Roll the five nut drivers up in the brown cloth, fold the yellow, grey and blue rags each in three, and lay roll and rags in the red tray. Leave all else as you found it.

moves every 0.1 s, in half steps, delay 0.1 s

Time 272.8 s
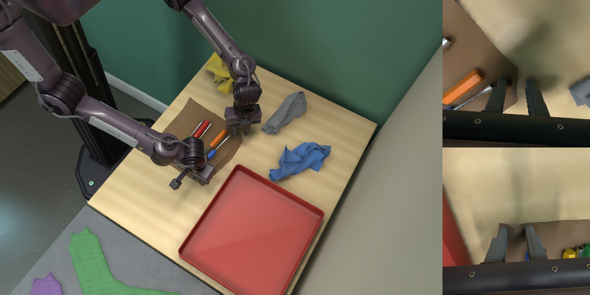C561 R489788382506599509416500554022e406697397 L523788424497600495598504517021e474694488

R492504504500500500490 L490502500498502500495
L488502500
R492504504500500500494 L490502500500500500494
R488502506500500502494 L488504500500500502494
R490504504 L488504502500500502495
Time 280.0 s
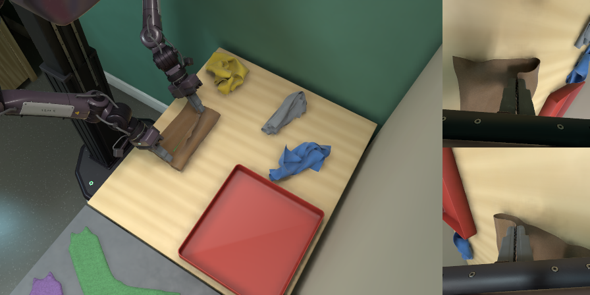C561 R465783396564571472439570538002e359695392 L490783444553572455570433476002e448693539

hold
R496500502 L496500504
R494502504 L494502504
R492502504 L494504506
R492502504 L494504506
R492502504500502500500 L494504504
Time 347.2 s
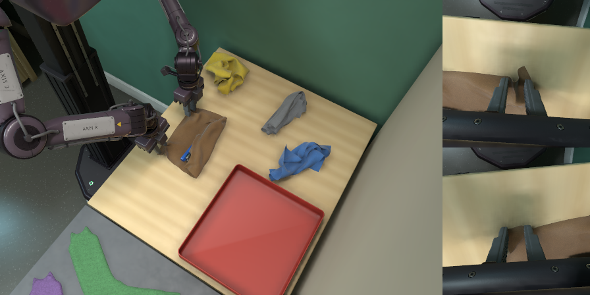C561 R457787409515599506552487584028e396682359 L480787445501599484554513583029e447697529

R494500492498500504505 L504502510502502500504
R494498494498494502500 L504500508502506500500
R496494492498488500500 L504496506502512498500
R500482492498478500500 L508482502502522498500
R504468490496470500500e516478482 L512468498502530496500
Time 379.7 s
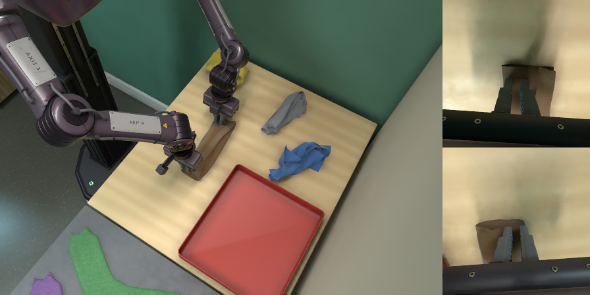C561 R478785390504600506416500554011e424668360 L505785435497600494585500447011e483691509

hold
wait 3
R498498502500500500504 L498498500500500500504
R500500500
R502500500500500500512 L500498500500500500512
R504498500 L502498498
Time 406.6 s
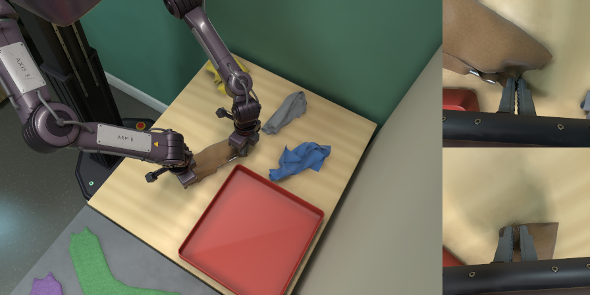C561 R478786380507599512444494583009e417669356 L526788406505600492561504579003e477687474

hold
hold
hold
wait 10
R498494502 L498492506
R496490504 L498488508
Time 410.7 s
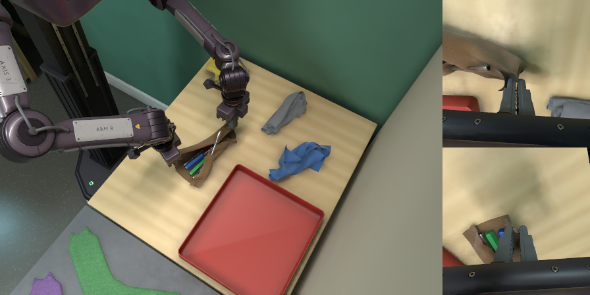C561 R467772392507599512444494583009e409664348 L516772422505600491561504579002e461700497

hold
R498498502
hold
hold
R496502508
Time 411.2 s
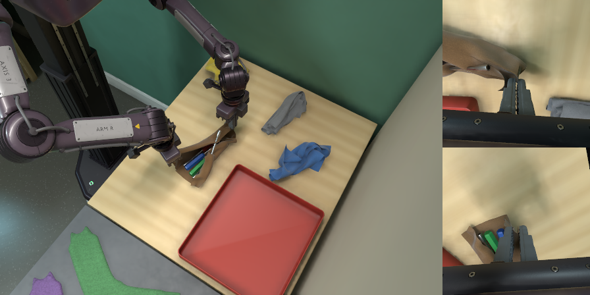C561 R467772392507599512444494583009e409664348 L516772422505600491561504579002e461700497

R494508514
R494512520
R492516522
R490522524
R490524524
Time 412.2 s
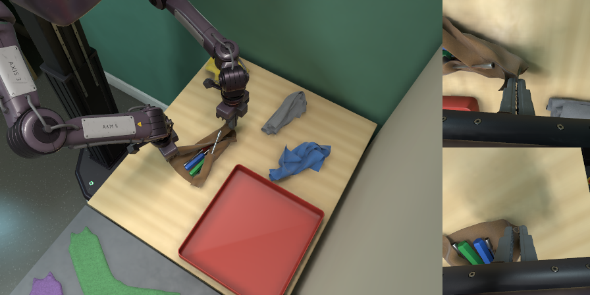C561 R464782401507599512444494583009e411670354 L516772422505600491561504579002e461699497

R496514508
hold
R498502502
hold
hold
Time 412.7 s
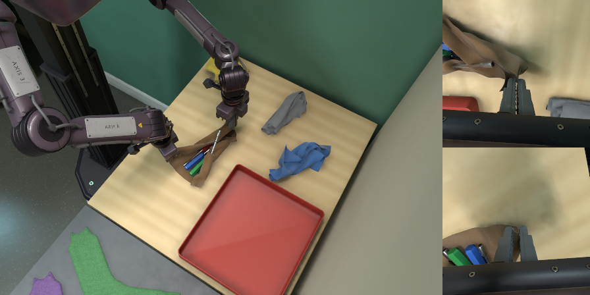C561 R464786402507599512444494583009e411672356 L516772422505600491561504579002e461699497

R500498500500500498506
hold
R498498502500500500510
R498498502500500500507
hold
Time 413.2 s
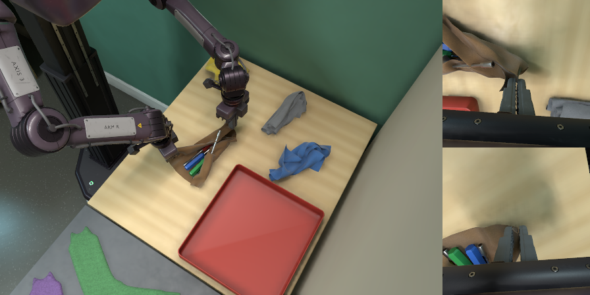C561 R464786402508599512444494583014e411672355 L516772422505600491561504579002e461699497

hold
hold
R498500500500500500497
hold
R498498502
R498498502
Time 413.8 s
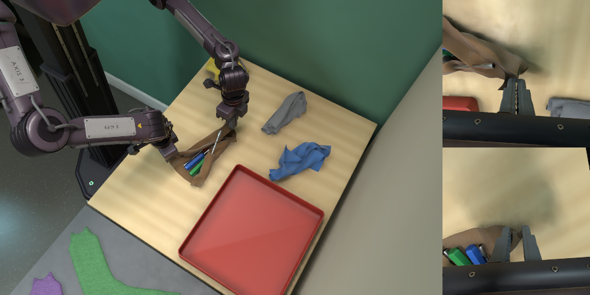C561 R464786402508599512444494583016e411672355 L516772422505600491561504579002e461699497

hold
hold
hold
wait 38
R498498502500500500510
hold
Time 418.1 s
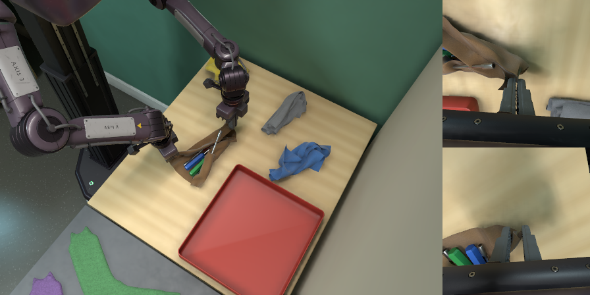C561 R464786402508599512444494583016e411672355 L516772422505600491561504579002e461699497

R500498500
hold
R500496500
R498484498
R500470496498500500503
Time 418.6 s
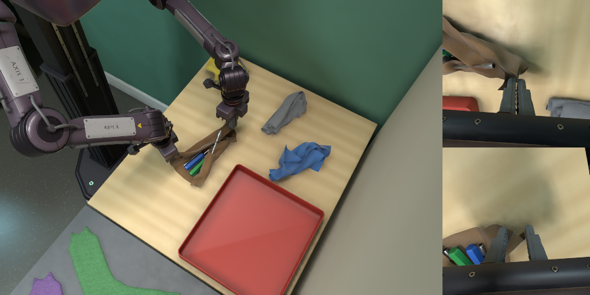C561 R464785402508599512444494583026e411672355 L516772422505600491561504579002e461699497

R502460492
R502458490
R504464486500498500500
R510470482500494500500
R516476470500490500500
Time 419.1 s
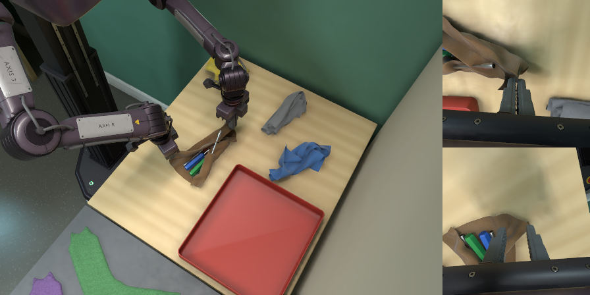C561 R465776399508599512443495582029e409668351 L516772422505600491561504579002e461699497

R526478462498486498500e516476490
R532482458498486498500e520476492
R534486458498486498500
R532490462498486498500
R530494466500486498500
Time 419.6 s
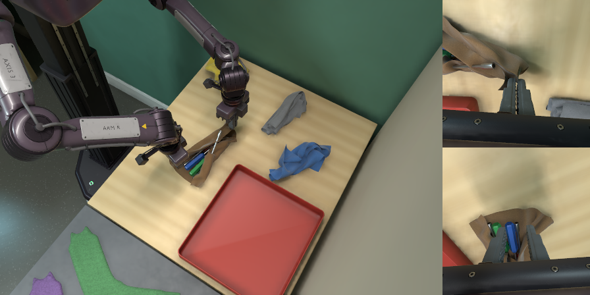C561 R473771388508599511433497574029e412662349 L516772422505600491561504579002e461700497

R528500470500488498500
R526506474498490498500
R524510478498490498500
R524512478498488498500
R522516480498490498500
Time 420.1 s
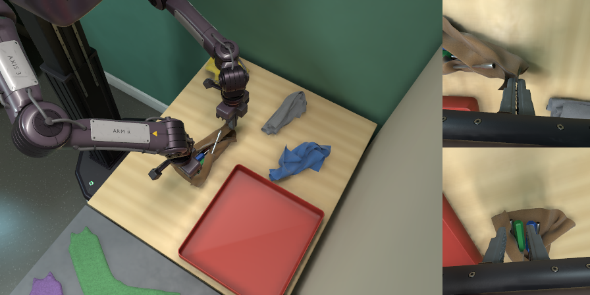C561 R481773380508599512425498566029e417661350 L516772422505600491561504579002e461700497

R518516484498492500500
R512514490500492500500
R508510494500494498500
R504506498
hold
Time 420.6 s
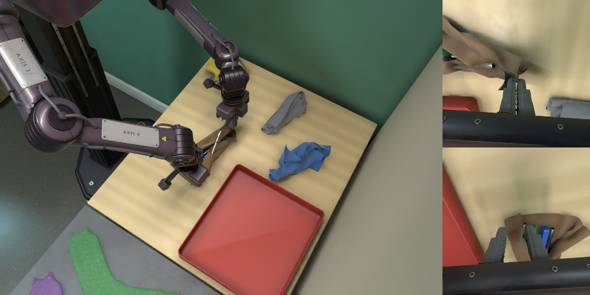C561 R485777377508599512421499561029e421662354 L516772422505600491561504579002e461700497

hold
hold
R496502500
R494506498
R492510496
R490514496
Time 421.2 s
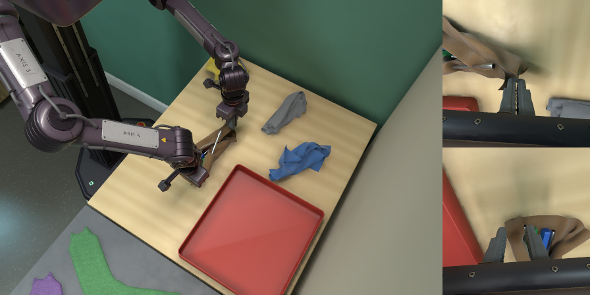C561 R485778376508599512421499561029e421663354 L516772422505600491561504579002e461700497

R490518498
R492518498498500502500
R496520500
R498522502
R498522502
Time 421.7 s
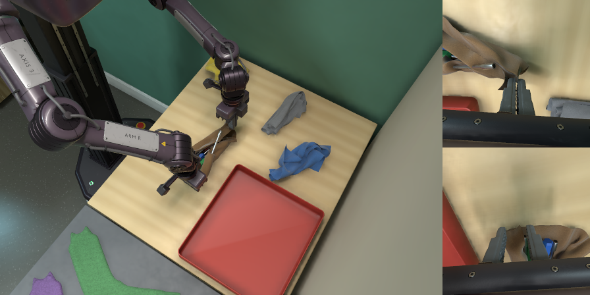C561 R483784375507599511421499561029e422665356 L516772422505600491561504579002e461700497

R498518502
hold
R498500500
R498498500500500498495
hold
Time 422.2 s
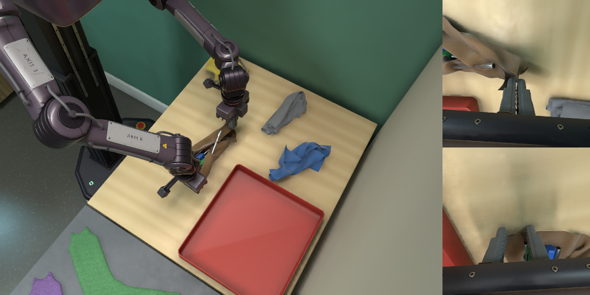C561 R483787375507599511421499561029e423668359 L516772422505600491561504579002e461700497

R498500502
hold
hold
hold
R498498502500500500491
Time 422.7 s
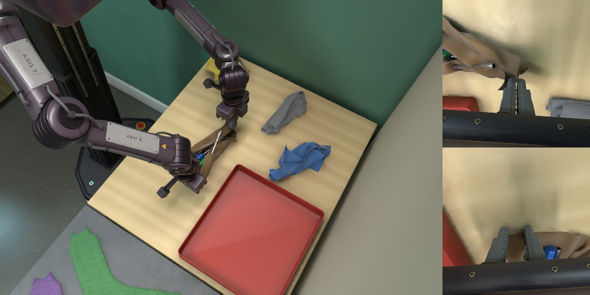C561 R483787375508599511421499561024e422668359 L516772422505600491561504579002e461700497

hold
R498498502500500500493
hold
R500498500500500500497
hold
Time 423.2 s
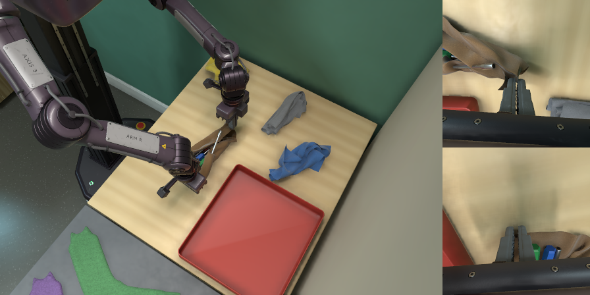C561 R483787375508599511421499561004e422668359 L516772422505600491561504579002e461700497

R498500502500500500504
R496500502500500500495
hold
hold
hold
hold
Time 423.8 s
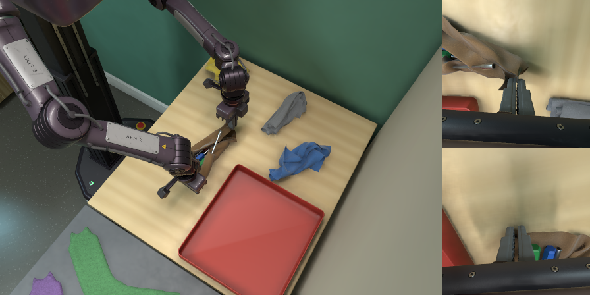C561 R483787375508599512421499561004e422668359 L516772422505600491561504579002e461700497

hold
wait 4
R500492502
R502484500
R506476500e512484498
R510472498e514482498
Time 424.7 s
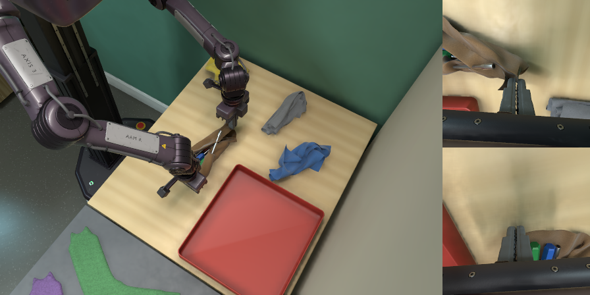C561 R483786375508599511421499561002e422667358 L516772422505600491561504579002e461700497

R514476498
R518480496
R526484494
R530490494
R532496494
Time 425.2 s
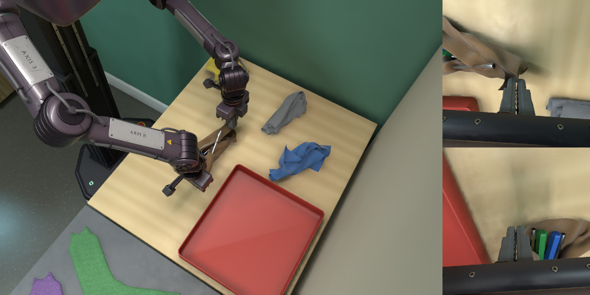C561 R488780373508599512421499561002e425663358 L516772422505600491561504579002e461699497

R532500494
R528508494498500500500
R524516496
R518522498
R512522500
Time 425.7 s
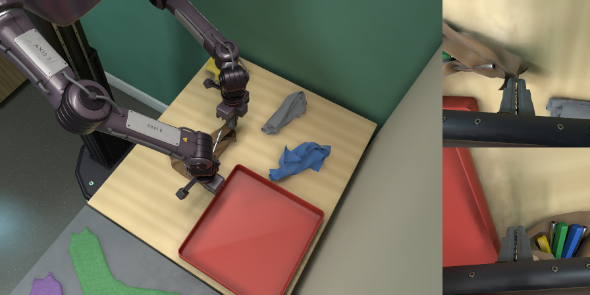C561 R497782371507599511421499561002e434665368 L516772422505600491561504579002e461699497

R508516500
R502510500
R498504502
hold
hold
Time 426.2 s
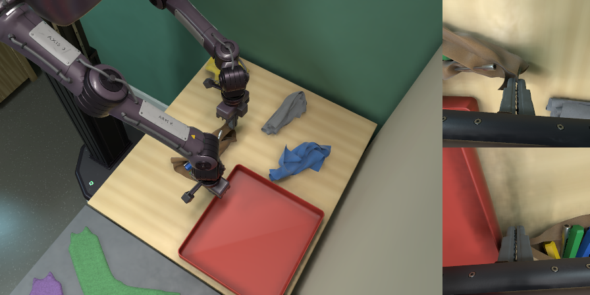C561 R500787371507599511421499561002e439669380 L516772422505600491561504579002e461699497

hold
hold
R494494502500500500510
R494494502500500500505
R494496502500500500512
R492496502
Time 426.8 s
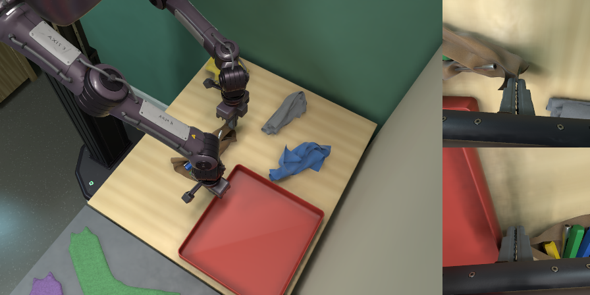C561 R500787371507599511421499561002e439669380 L516772422505600491561504579002e461699497

R492494502500500500511
R492492502
R492490504500500500520
R490484500
R490476500
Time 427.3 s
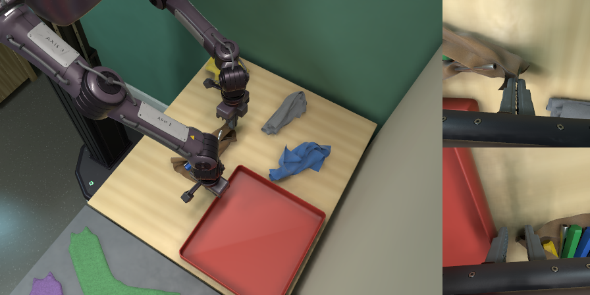C561 R499786371507599511421499561024e438669377 L516772422505600491561504579002e461699497

R490474500
R490474500
R490480502500494498500
R490486506502486496503
R488490510502482496500
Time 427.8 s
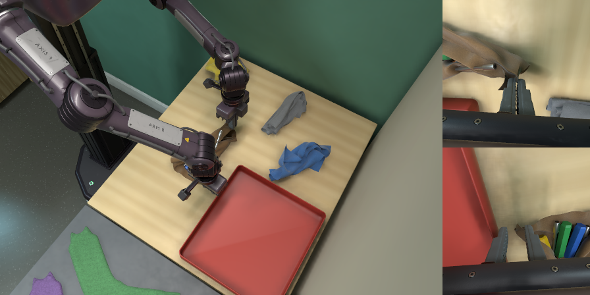C561 R498780371508599511420499559024e433665367 L516772422505600491561504579002e461699497

R486490512502480494500
R484492514504480494500
R482494514504480494500
R482496516502480494500
R482496516502482496500
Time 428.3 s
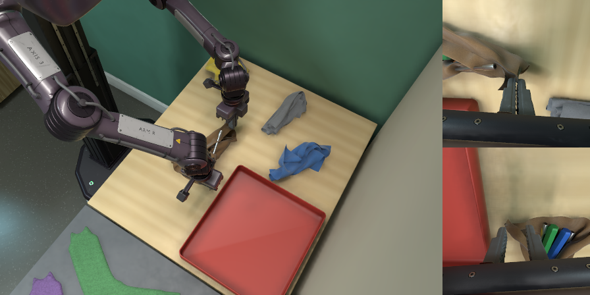C561 R494779374510598516410502544027e429663360 L516772422505600491561504579002e461699497

R484496516502488496500
R488498512500492498500
hold
R498498504500498500500
hold
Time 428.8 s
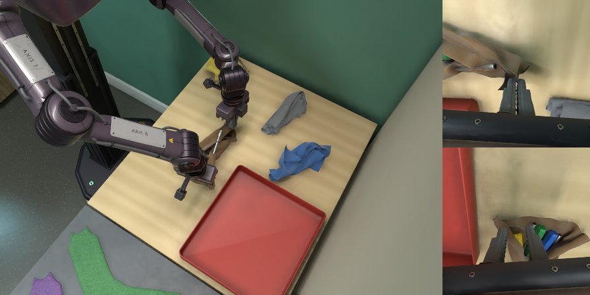C561 R491778377511598517406504534027e426662358 L516772422505600491561504579002e461699497

hold
R498502502
R498508502
R498516502
R498520502
R498520502500500498500
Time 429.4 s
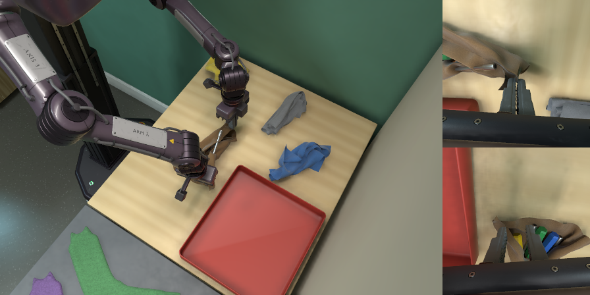C561 R491780377511598518406504534027e427663359 L516772422505600491561504579002e461699497

R500518504
R498514504
R500510506
R500504506
R500500510
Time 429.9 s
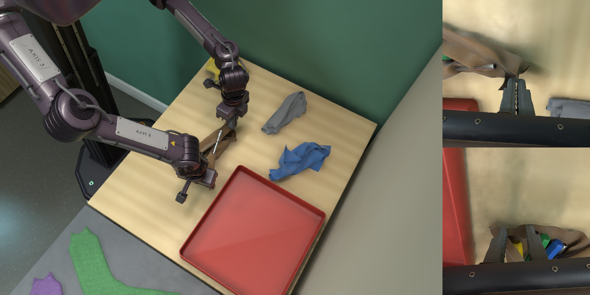C561 R491785377512598518406505534027e428666362 L516772422505600491561504579002e461699497

R502500512
R502500516
R502498516
R504498518
R504498518
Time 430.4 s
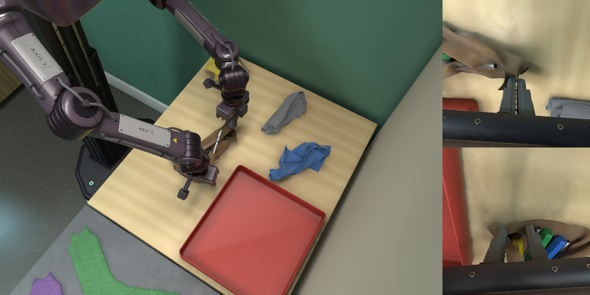C561 R492786380512598518406505534027e429667364 L516772422505600491561504579002e461699497

R502498514
R502498512
R502498512
R502498510500500500497
hold
